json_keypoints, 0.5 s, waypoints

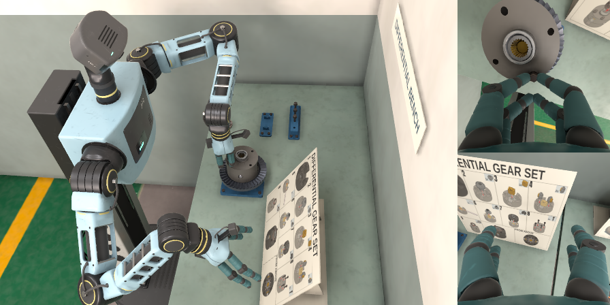R 469 -341 260, 69 19 -70, 27 -96 0, 112, tips 18 -66 131, 19 65 131, -19 65 132, -19 -66 131. L 343 52 138, 0 0 -100, 35 -94 0, 8, tips 19 12 130, 19 -13 130, -19 -7 129, -19 5 128. Base. Camera 576 -836 1223, -16 64 -75, 99 14 -8
{"right": {"points": [386.3, -363.3, 344.1, 451.2, -277.1, 259.9, 486.2, -404.0, 259.8], "thumb": [18.5, -65.5, 131.2], "index": [18.6, 65.5, 131.0], "middle": [-18.6, 65.3, 131.6], "ring": [-18.6, -65.8, 131.2]}, "left": {"points": [342.3, 52.4, 258.4, 347.7, 39.4, 138.4, 338.0, 65.5, 138.4], "thumb": [18.7, 11.5, 130.3], "index": [18.6, -12.5, 130.2], "middle": [-18.6, -6.8, 128.5], "ring": [-18.6, 5.0, 128.3]}, "base": [0.0, 0.0, 0.000]}

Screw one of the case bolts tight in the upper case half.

{"right": {"points": [386.3, -362.5, 344.3, 451.2, -276.6, 260.0, 486.1, -403.1, 260.1], "thumb": [18.4, -65.7, 131.2], "index": [18.6, 65.2, 130.9], "middle": [-18.6, 65.2, 131.5], "ring": [-18.6, -65.6, 131.2]}, "left": {"points": [350.1, 75.3, 258.0, 341.8, 69.4, 138.0, 358.6, 80.3, 137.9], "thumb": [18.7, 2.3, 126.6], "index": [18.6, 0.7, 124.4], "middle": [-18.6, 0.7, 124.8], "ring": [-18.6, -2.4, 124.4]}, "base": [0.1, 0.2, 0.000]}
